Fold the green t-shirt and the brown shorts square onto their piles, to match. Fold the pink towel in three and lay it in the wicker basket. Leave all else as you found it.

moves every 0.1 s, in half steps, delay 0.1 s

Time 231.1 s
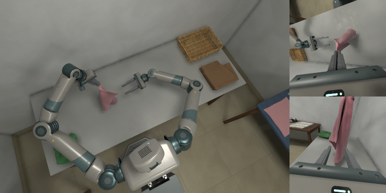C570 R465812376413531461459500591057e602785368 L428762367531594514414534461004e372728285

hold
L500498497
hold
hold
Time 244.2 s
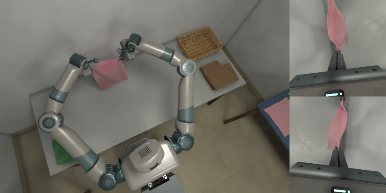C570 R464759416461591515465470589003e566712369 L413759393495595532541531414004e387713294

R495530526504502495500e472512506 L487532522
R495532521504502495500e472512506 L489532518
R497534520505500494500e469512505 L487534517501500502500
R494536519505500494500 L487536517
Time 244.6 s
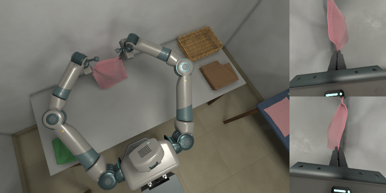C570 R463764421464592517465470588003e563713370 L411764397493595530540530414004e388715296

R494536522504502492500 L489536518
R495536521 L490536517
R500538510502502496500 L496540508
R503540498 L500540497e494520505
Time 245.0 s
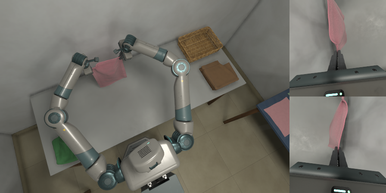C570 R462771424468593519464470588003e559716371 L409771400493595531540531414004e388720298

R506540488 L506540488e489516498
R510542480 L507540480
R515546467 L515546467
R520552453 L520552453
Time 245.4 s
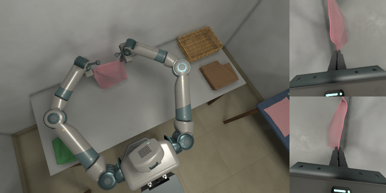C570 R463780422468593520464469588003e562719372 L410779398493595531540531414004e385723297

R525554442e540512503 L527556443
R528556437e537510503 L527556438
R530554436 L529556434
R530556436499498498500 L528556437499500498500
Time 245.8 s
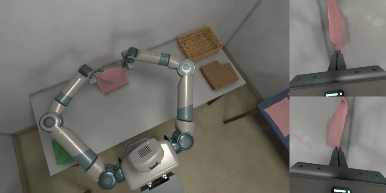C570 R467788414468593520464469588003e568720372 L414788390493595531540532414004e380725293

R528558437 L528558437e476520481
R527558438 L528558440
R528558440 L527556438
R528556437497500500500e524514502 L528556437496500498500
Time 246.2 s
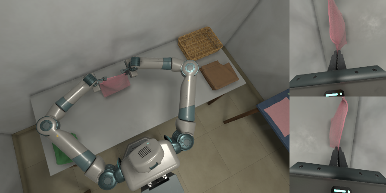C570 R472800402469593519463470588003e576723373 L419799378493595531540531414004e374729288

R530556436 L528556437
R528556437 L528556437
R528558437 L530560436
R530560436497500500500 L529560434497500500500
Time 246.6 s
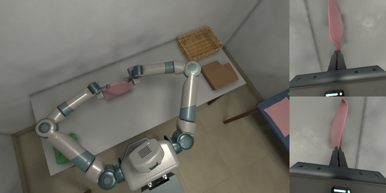C570 R476808393469593518464470588003e579724373 L423808369494595530540530413004e372732286

R530562433496498498500 L530562433496500498500e488528494
R530562433 L530562433e493526498
R530562433496498498500 L529562434496498498500
R530564433e505530506 L530564433496498498500
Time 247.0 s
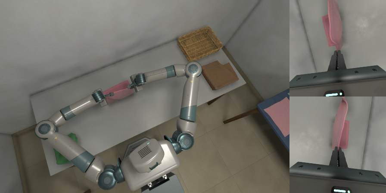C570 R481819383470594517463472589003e582728373 L428819358494596528540528413004e369736284

R530564433496500498500e502526506 L530564433495500496500
R529562434e500530507 L530564433
R530564433496500498500 L529562434496500498500
R529562434 L529562434496500498500
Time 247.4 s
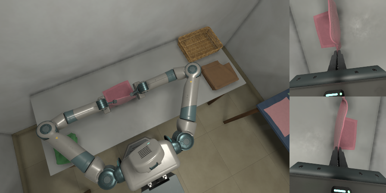C570 R487831370471594515463474589003e584735375 L433831346496596526541526412004e368744284

R530560436495498496500 L530560436493500498500
R529558439493498498500 L529558439493500498500
R528558440492498496500 L528558440492500496500
R528558440493500498500 L526558441492500496500
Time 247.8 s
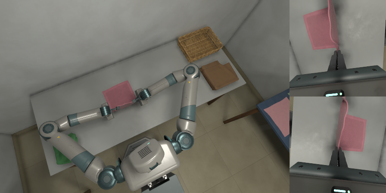C570 R492842360472595511462478590003e584743376 L438842336497597523541522412004e367751285

R528558440493500498500 L528558440492500496500
R526554441493500498500e494540505 L526554441492500496500
R522546449492498496500e491532504 L523546451493500498500
R518536460 L518536460493500498500
